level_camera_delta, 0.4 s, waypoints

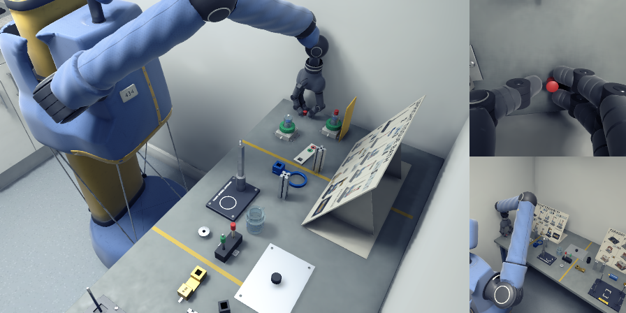R 262 876 1150, -1 100 1, -71 -1 71, 12, tips 0 -18 177, 15 16 178, -15 16 178. Base. Camera 899, -1 70 72, 100 1 0

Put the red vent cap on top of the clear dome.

R499501501500500500488t500507500i500492500m500493500 B500500500
